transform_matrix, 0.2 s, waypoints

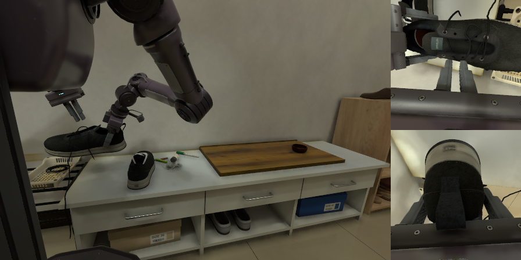R 489 -74 568, 24 42 -88, -97 0 -26, 81. L 493 23 661, 13 -33 -93, 8 94 -33, 10. Base. Camera -331 -235 808, 93 -25 -25, -25 -97 2
right matrix: 0.110 -0.965 0.236 0.489 -0.906 0.000 0.422 -0.074 -0.408 -0.261 -0.875 0.568; gripper: 0.081
left matrix: -0.988 0.081 0.132 0.493 0.032 0.942 -0.335 0.023 -0.151 -0.326 -0.933 0.661; gripper: 0.010
base: 0.000 0.000 0.000

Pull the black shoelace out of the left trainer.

right matrix: 0.111 -0.965 0.237 0.489 -0.903 0.002 0.430 -0.074 -0.415 -0.262 -0.871 0.569; gripper: 0.071
left matrix: -0.967 0.230 0.112 0.494 0.179 0.920 -0.348 0.023 -0.183 -0.316 -0.931 0.659
